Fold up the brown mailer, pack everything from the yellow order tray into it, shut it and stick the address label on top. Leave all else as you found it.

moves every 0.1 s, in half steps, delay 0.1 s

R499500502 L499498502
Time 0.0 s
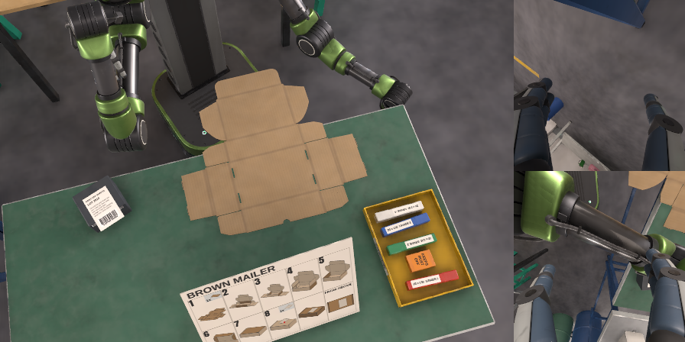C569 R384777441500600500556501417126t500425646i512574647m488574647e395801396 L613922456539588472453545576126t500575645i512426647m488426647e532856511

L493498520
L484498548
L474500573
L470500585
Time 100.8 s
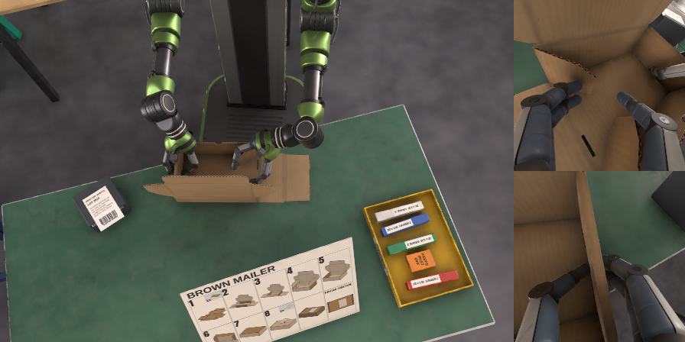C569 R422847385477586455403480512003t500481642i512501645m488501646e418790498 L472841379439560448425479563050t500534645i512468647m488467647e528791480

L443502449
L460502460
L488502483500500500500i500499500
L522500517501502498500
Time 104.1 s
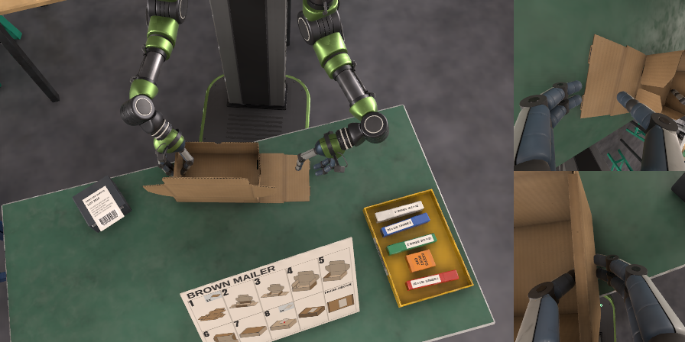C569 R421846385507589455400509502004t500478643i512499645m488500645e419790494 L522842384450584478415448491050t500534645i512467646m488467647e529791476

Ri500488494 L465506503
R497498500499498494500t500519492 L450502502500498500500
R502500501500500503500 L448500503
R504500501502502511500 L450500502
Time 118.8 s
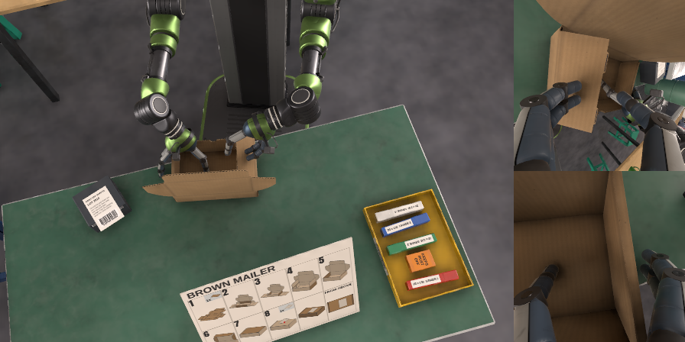C569 R427848386495588454400493498120t500430646i512567647m488567647e418790497 L471817387446580473420442486051t500534646i512467647m488466646e529790489

L578456507497500510500m500503500
Rt500503501 L613456510497500510500
L630474511494500508500
L639494513491498506500
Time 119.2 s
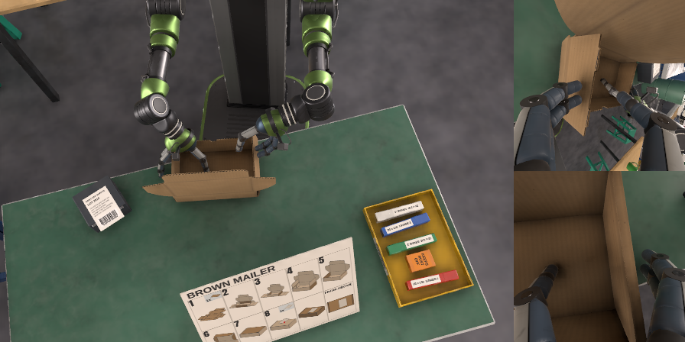C569 R427848386495588454400493498121t500430646i512567647m488567647e418790497 L483812388443577473423438487050t500534646i512467647m488468646e528790491

Rt500503501 L642512515488498503500
L642524518483496502500m500500501
L615526517483496499500m500499500
L573518513488496499500
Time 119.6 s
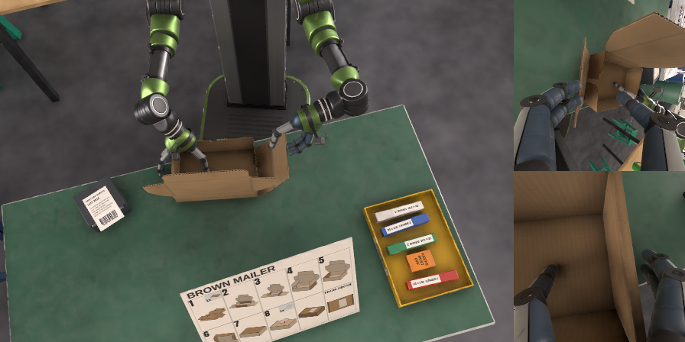C569 R427848386495588454400493498121t500429646i512567647m488567647e418790497 L505813390441574466424435490049t500534646i512467647m488468647e524790492

Lm500499500
hold
Rt500502501
hold
hold
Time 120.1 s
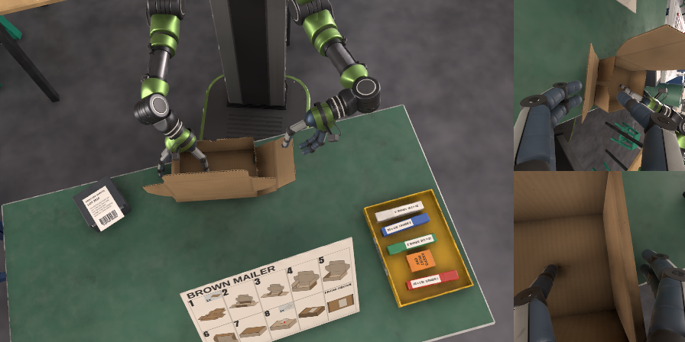C569 R427848386495588454400493498121t500429646i512567647m488567647e418790497 L512815391442573463424435492050t500534646i512467647m488467647e522789492

hold
L501500498
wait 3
L532528504497498500500
L561554506495498504500
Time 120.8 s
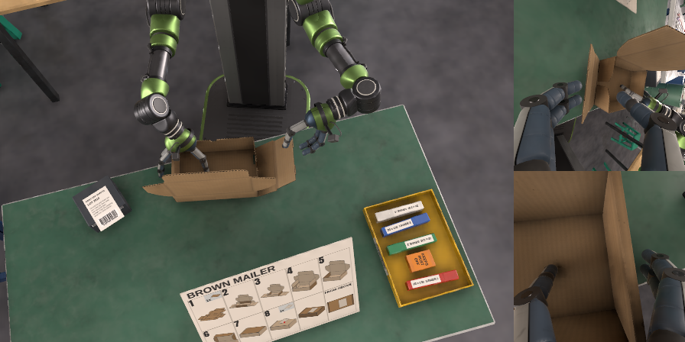C569 R427848386495588454400493498121t500429646i512567647m488567647e418790497 L512815391442573463424436492050t500534646i512467647m488467647e522790491

L577578508494498505500
L566582505492500507500
L538580503494502508500
L504574501494504508500
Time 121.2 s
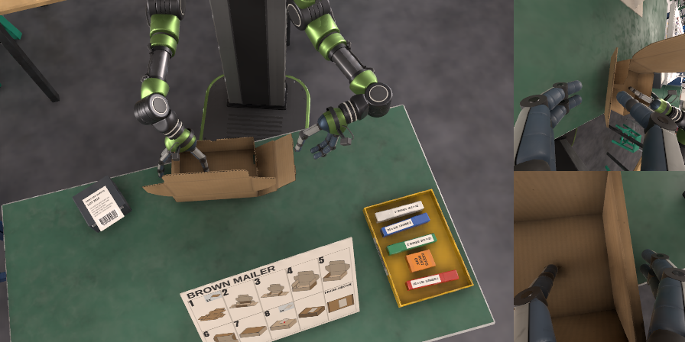C569 R427848386495588454400493498121t500429646i512567647m488567647e418790497 L522825391441570460426433493050t500534646i512467647m488467647e522790487

Rt500502500 L470554497496506509500
L444528495496508512500
L425492493496510512500
L415462493496510512500
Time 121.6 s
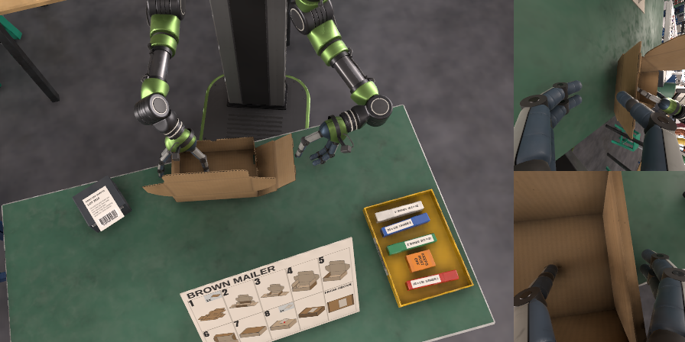C569 R427848386495588454400493498121t500429645i512567647m488567647e418790497 L518835391435564460431428498050t500534646i512467647m488467647e524790485

Rt500502501 L406448491496514512500
L402450490493518512500
L403462486492520511500
L405474486490520510500t500501499
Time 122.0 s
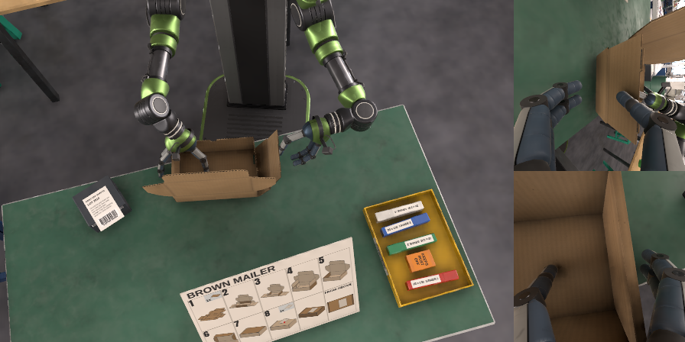C569 R427848386495588454400493498121t500429645i512567647m488567647e418790497 L503828389428559464435424506050t500534646i512467647m488467647e525790487

L408492485489518504500
L413510486488516496500
Rt500502502 L427520490492512481500
L445522493497506468500
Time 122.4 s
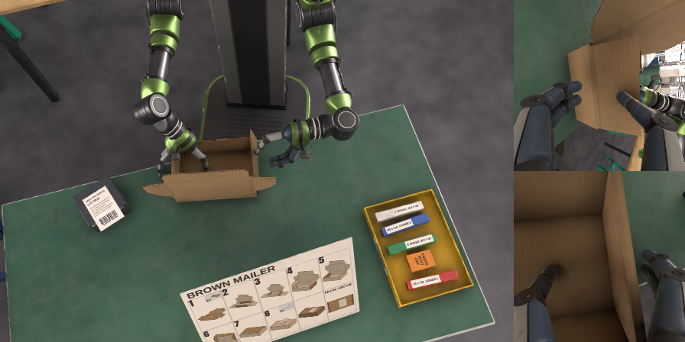C569 R427848386495588454400493498121t500429645i512567647m488567647e418790497 L489826387423556468438423515050t500534645i512467647m488467647e527790485

L463526499503494462500
L474528505505482464500t500500501
L481534508503472470500
Rt500502500 L489536512497468470500
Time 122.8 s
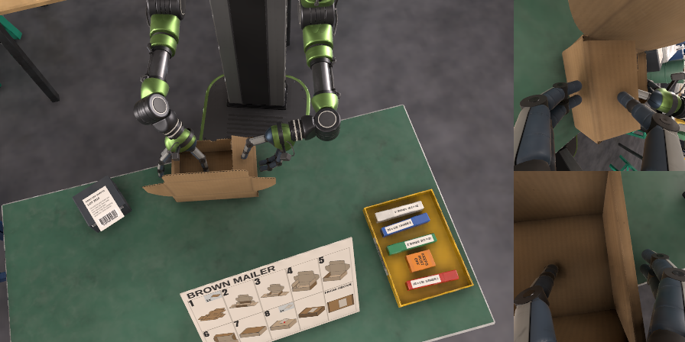C569 R427847386495588454400493498121t500429646i512567647m488567647e418790497 L481831387437570467423438513051t500535645i512467647m488467647e528790489

L492534511491472468500
L493528510487478465500t500498500
L495518506488488473500
L498510503492494484500t500498500
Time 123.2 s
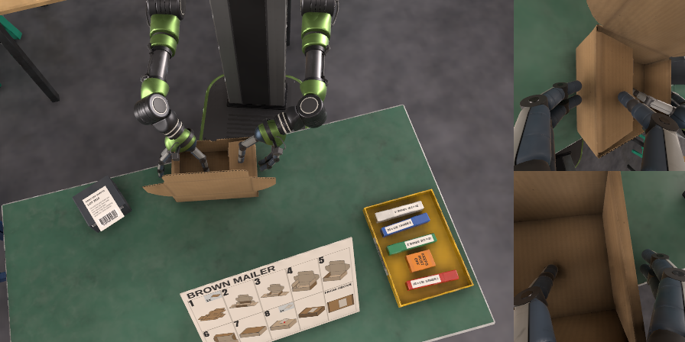C569 R427848386495588454400493498121t500429645i512567647m488567647e418790497 L480837388457578455412453503051t500535646i512467647m488467647e530789497

Lt500498500
hold
hold
L499506502502498484500t500498500
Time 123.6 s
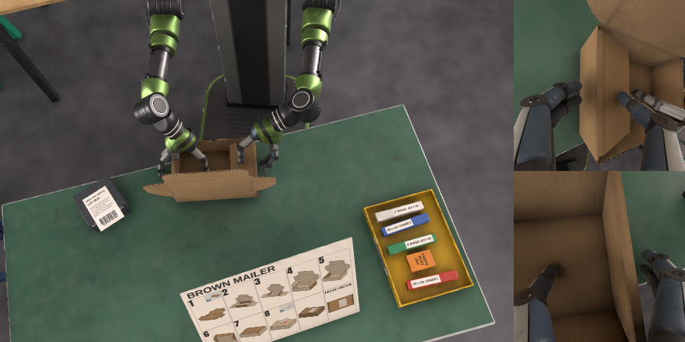C569 R427848386495588454400493498121t500429645i512567647m488567647e418790497 L480837388461579452410457503051t500535646i512467647m488467647e531788498

L498510503503496470500
L496512505504496458500
L498514503504494455500
L498514503504492455500
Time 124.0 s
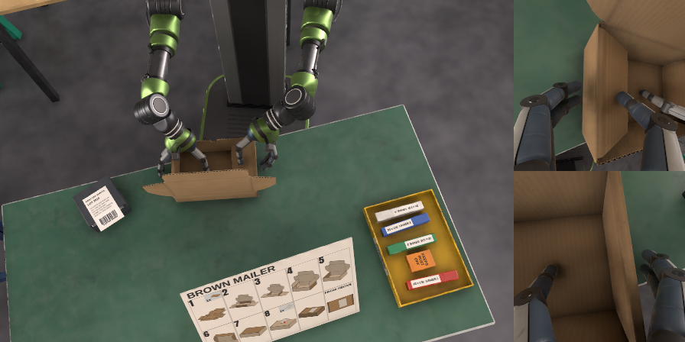C569 R427848386495588454400493498121t500429645i512567647m488567647e418790497 L480838388472584453405469501050t500534646i512467647m488467647e532788498

L498514503504488455500
L499514504504486455500
L500512503504484455500t500498499
L502510504506482456500
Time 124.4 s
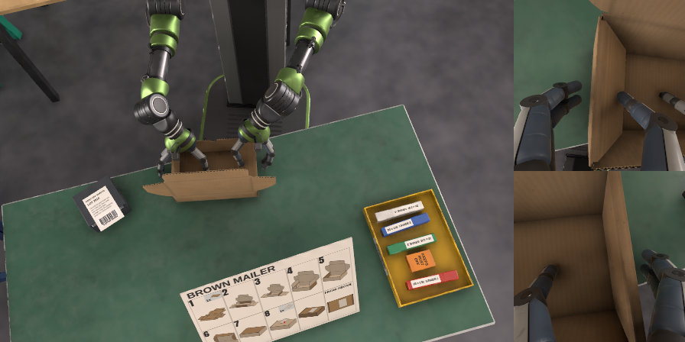C569 R427848386495588454400493498121t500429645i512567647m488567647e418790497 L480841389496589454400493495050t500534646i512467647m488467647e535789494

L504508505503482460500
L503504502502486471500t500499500
hold
hold
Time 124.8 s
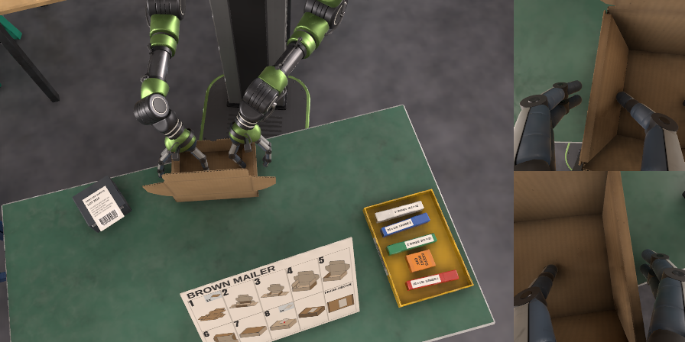C569 R427848386495588454400493498121t500429645i512567647m488567647e418790497 L481842390520588456402516486049t500533645i512467647m488467647e534790488

Lt500500501
Rt500503501
hold
L503502500i500505500m500505500
L501504498500500497500t500500499
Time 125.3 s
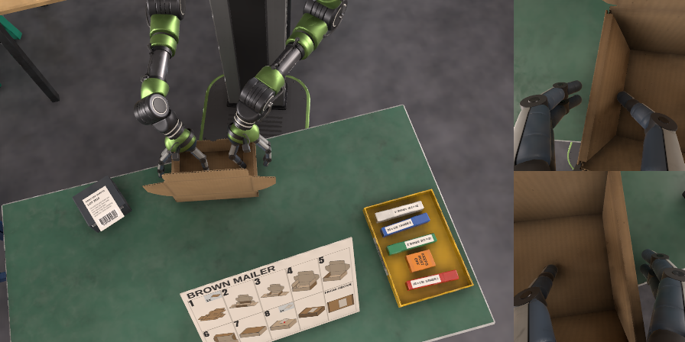C569 R427848386495588454400493498121t500429645i512567647m488567647e418790497 L481842390523587457403518484050t500534646i512467647m488467647e534790488

L502506497t500500499i500505500m500505500
L502508494501498496500i500505500m500505500
Li500505500m500505500
Lt500500501i500505500m500505500
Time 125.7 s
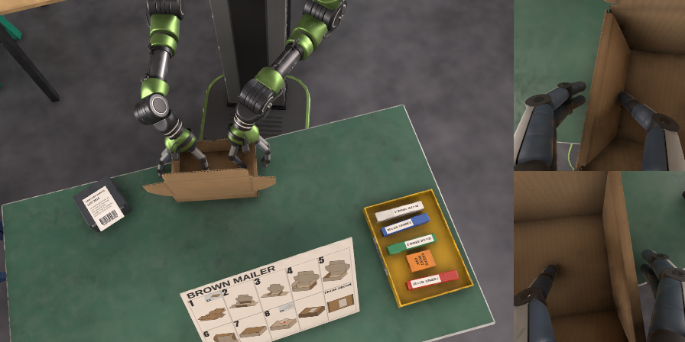C569 R427848386495588454400493498121t500429645i512567647m488567647e418790497 L482843389525587457403520484044t500535645i512474647m488474647e534790487

Lt500500501i500505500m500505500
Li500505500m500505500
L503500500i500505500m500505500
Li500505500m500505500
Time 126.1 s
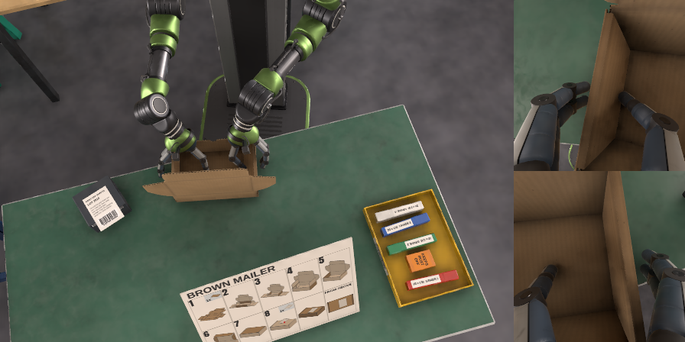C569 R427848386495588454400493498121t500429645i512567647m488567647e418790497 L482843389525587457403520484040t500536646i512479647m488479647e533790487

Rt500503502 Li500505500m500505500
Li500505500m500505500
L503500500i500505500m500505500
Lt500499500i500505500m500505500
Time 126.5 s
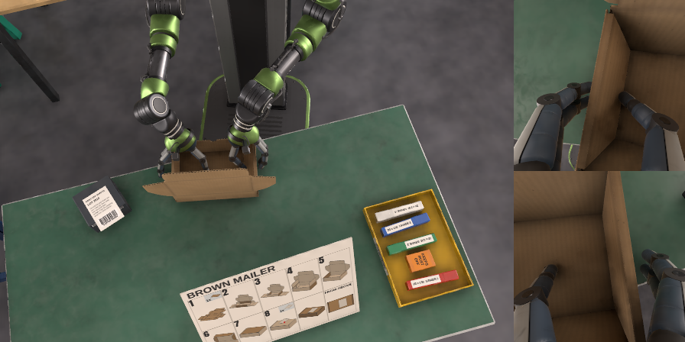C569 R427848386495588454400493498121t500429646i512567647m488567647e418790497 L482843389525587457403520484034t500536646i512486647m488486647e533790487

Li500505500m500505500
Li500505500m500505500
Rt500503501 L503500500t500499500i500505500m500505500
Rt500503500 Li500501499m500501499
L503500500t500489498i500506497m500507497
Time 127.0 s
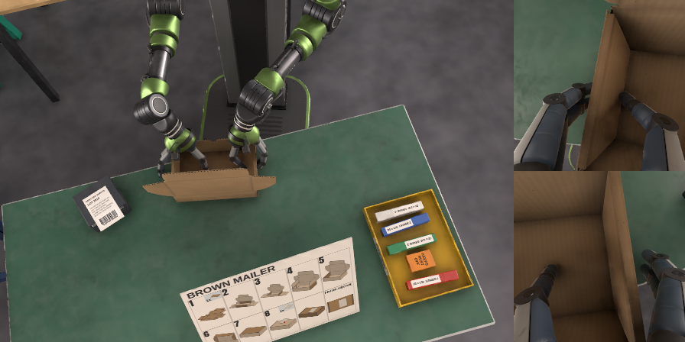C569 R427847386495588454400493498121t500429646i512567647m488567647e418790497 L482843389525587457403520484029t500537646i512490647m488490647e533790487

Rt500503500 Lt500479495i500512494m500512494
Lt500474492i500516492m500517492
Lt500482494i500516492m500516492
L502498501t500481494i500519491m500519491
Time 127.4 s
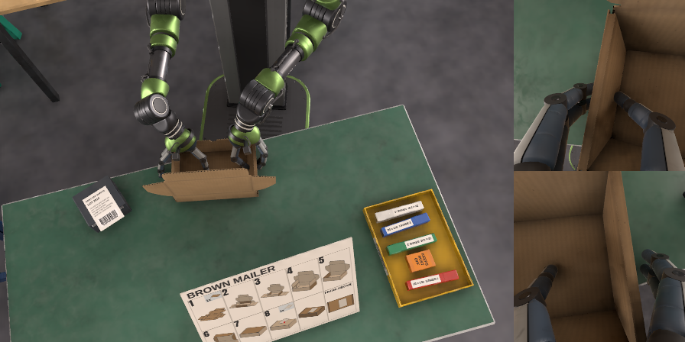C569 R427848385495588454400493498121t500429645i512567647m488567647e418790497 L482843389525587457403520484017t500527644i512493645m488493646e534790487

Lt500483495m500519491
Li500518492
hold
Rt500501501 Lt500488497i500516493m500516493
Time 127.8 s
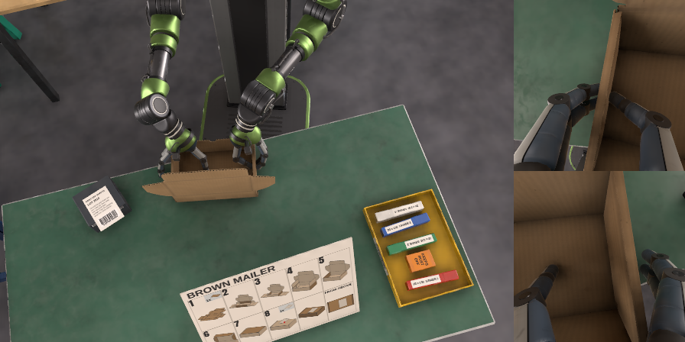C569 R427848386495588454400493498119t500431645i512567647m488567647e418790497 L483843389526587457403520484004t500520642i512499644m488499644e534790487

Rt500500501 Lm500517492
Lt500488496
hold
Rt500499501
Rt500499500
L496500499
Rt500499499 L497508500
Rt500498499 L497516500
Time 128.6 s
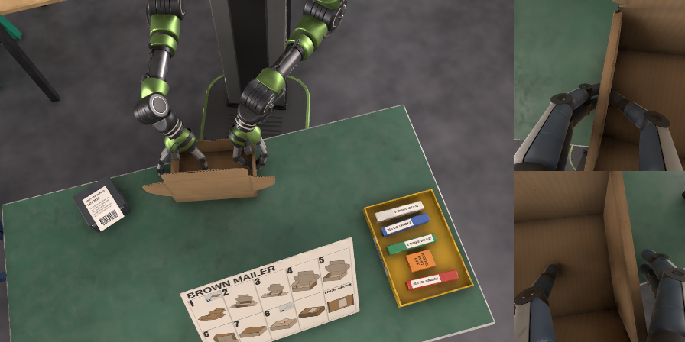C569 R427847386495588454400493498120t500430646i512567647m488567647e418790497 L483843389526587457403520484004t500520643i512499645m488499645e534790487

L497522500
L499530502
L500536500t500487495i500515492m500515492
L502540501
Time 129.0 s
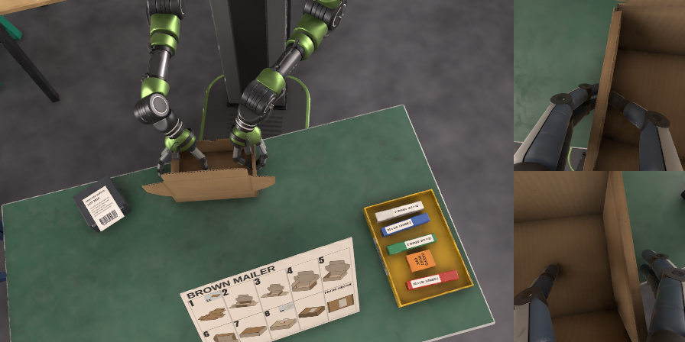C569 R427847386494588453400493499120t500430646i512567647m488567647e418790497 L483844389525586456403520483003t500519642i512499645m488498645e534790487

Rt500498500 L502534501
hold
Rt500498499
hold
hold
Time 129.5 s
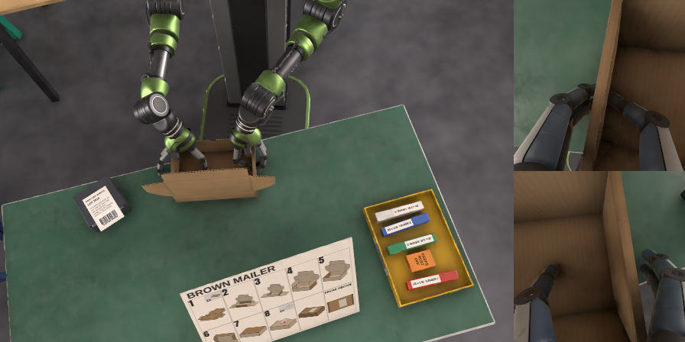C569 R427847386494588453400493499121t500430646i512567647m488567647e418790497 L483847389525586456403519483003t500518641i512498646m488498646e534790487

R501476506t500494499i500503500m500504500 L502508501503500500500
R500438510t500493499 L500498500
R501394508t500495500 L500494500502502501500
R498372509t500503501 L503494500500502503500
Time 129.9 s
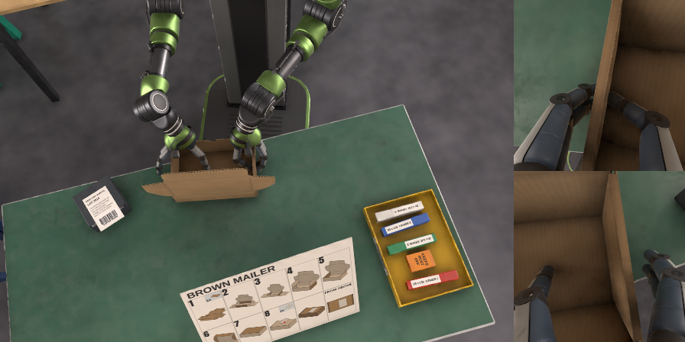C569 R427842386493589454400491498126t500423645i512570647m488571647e418790497 L483847389524587457403519484003t500518641i512498646m488498646e534790487

R492376511499500502500t500505501 L514494498499502504500
R480396513496500499500 L534494495t500493498i500511494m500511494
R466432515494502498500 L563496490500498503500t500494499i500510495m500510495
R452464514491504496500 L588496484
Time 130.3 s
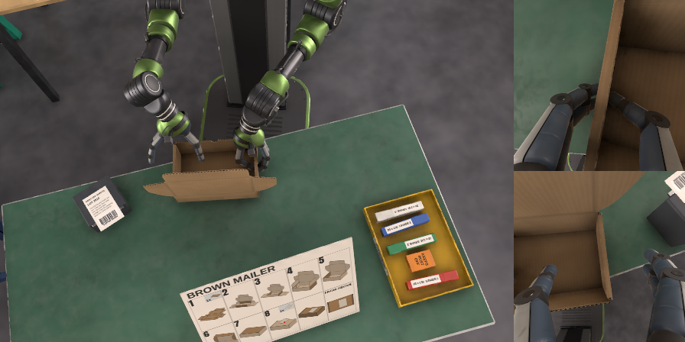C569 R424822388493588452400491499126t500428646i512571647m488571647e419790498 L487846387522587457403517485004t500520642i512498646m488498646e534790490

R442486514488506496500 L603498480500496500500t500493498i500509495
R439496514488506496500 L610500478500496500500t500490497i500511495m500512494
R436498514485506496500 L611500479498494499500
R439498514486504495500 L611500479498494499500
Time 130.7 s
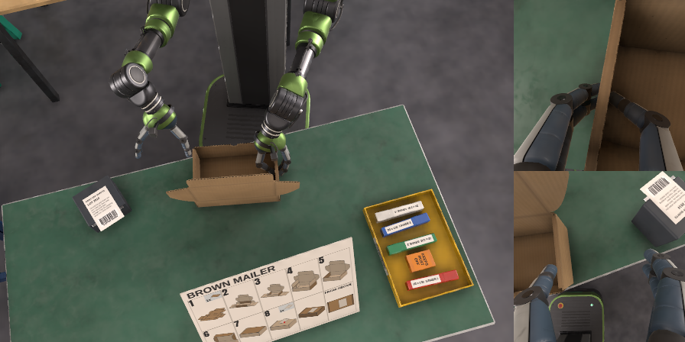C569 R415820390494585447400494502126t500428646i512571647m488571647e421789502 L504846384522588457403516483004t500520642i512499646m488498646e532789494

R436498514486504495500 L611500479498494499500
R438498513488506496500 L611498479501494498500
R436498514487506498500 L611498476501494498500
R439498514487506498500 L610498478500494497500
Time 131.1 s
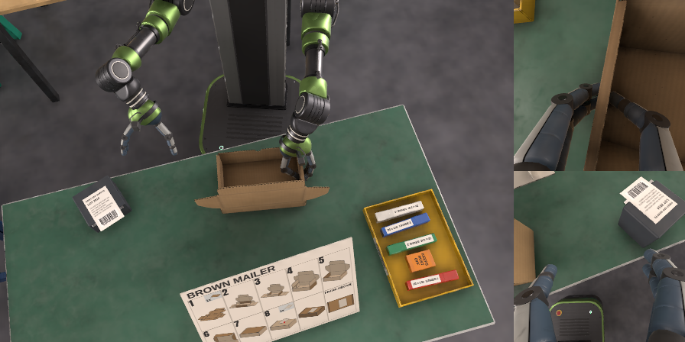C569 R404820392495581441400497505126t500428646i512571647m488571647e425789503 L523846380524588458403516480004t500520642i512499646m488498646e528789493

R442498514488504496500 L603502480499492494500m500512495
R450498512490504497500 L591506483500492493500
R466498509 L561506489t500489496m500512494
L532502494501496496500t500490497i500510495
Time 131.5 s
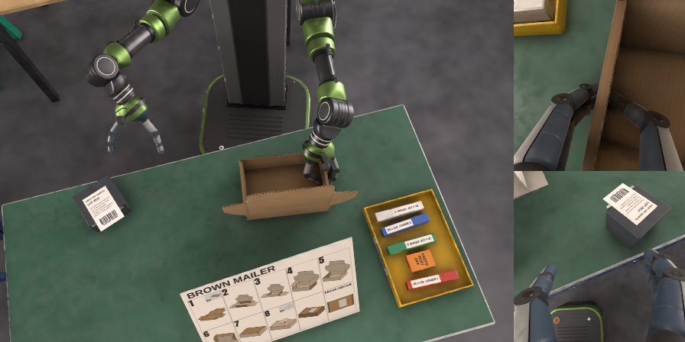C569 R396820393495577436400500507126t500428646i512571647m488571647e427789502 L538846377527587459405519476004t500520642i512499646m488499647e526790489

Lm500511494
Lt500489497i500511495m500512494
Lt500486496i500513494m500514493
Lt500484494i500514493m500515492
Lt500492497i500507496m500508496
L498500499500502500500t500501500i500500499m500501500
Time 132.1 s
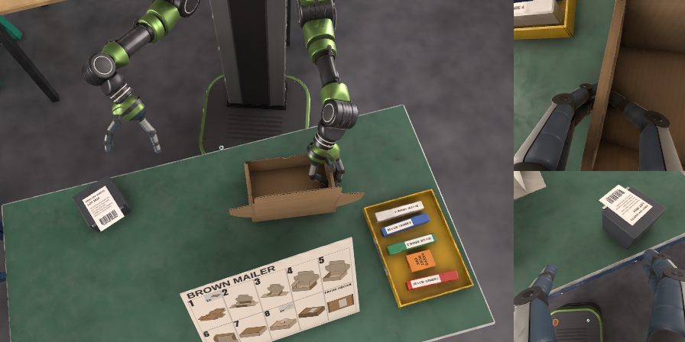C569 R395819394495577436400500507126t500428646i512571647m488571647e427789502 L539846377528587459405520476003t500520642i512499646m488499647e526790488

L497492500500506500500t500502500i500498500m500499500
L496478505500508503500t500503500i500497500m500497500
L496450515498508509500t500504500i500497499m500496499
L495416526498508513500t500509501i500489500m500488499
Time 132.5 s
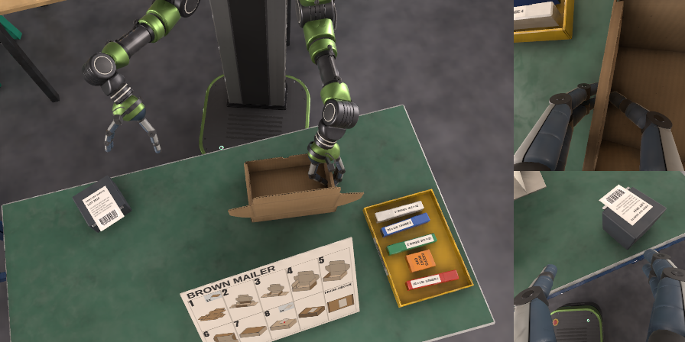C569 R395820393495577436400499507126t500428646i512571647m488571647e427789502 L539843377526587459404518479010t500523643i512496646m488496647e526790489

L499392532498508519500t500519502i500479500m500476500
L505384534497506520500i500474501
L530400520500498520500t500510501m500481500
L568428499505484516500t500501501
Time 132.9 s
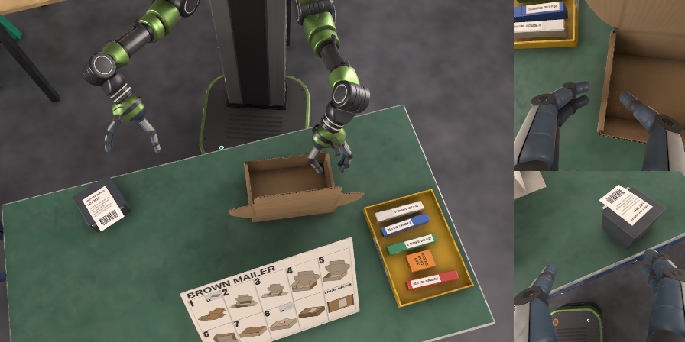C569 R395819394495577436400500507126t500428646i512571647m488571647e427789502 L539828381516589456402509482048t500540645i512475647m488475647e525790491

L603454480508470513500t500497501i500495500
R500500500 L624470469512462511500t500495501
L631476467512458511500t500494500
L631476467512458511500t500496500
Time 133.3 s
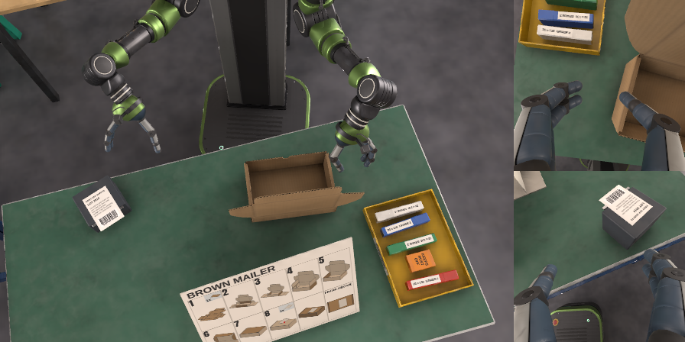C569 R395820393495577436400500507126t500428646i512571647m488571647e427789502 L557820378515592464406501465052t500536646i512467647m488467646e528791478

L609478475510466507500
L569486485505478504500
hold
hold
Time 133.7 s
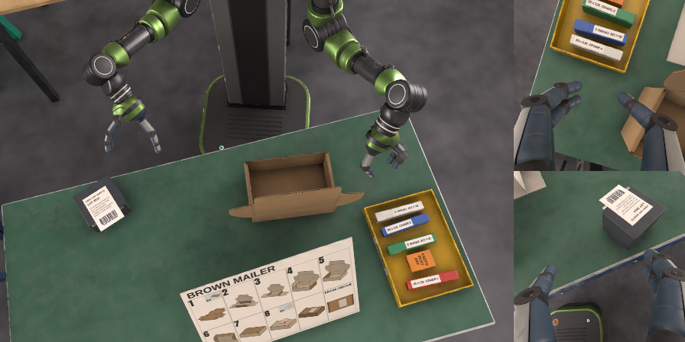C569 R395820393495577436400499507126t500428646i512571647m488571647e427789502 L571817374516594470413499451050t500534645i512467647m488467646e533790470

hold
hold
L499498502
hold
hold
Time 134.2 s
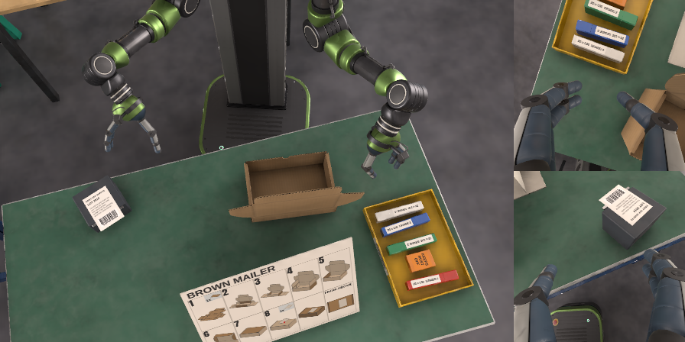C569 R395820393495577436400499507126t500428646i512571647m488571647e427789502 L571817374517594470413500450050t500534645i512467647m488467646e533790470

L498498503
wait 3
L500498503
L504498505 B500500499
L507498510500498500500 B501500496
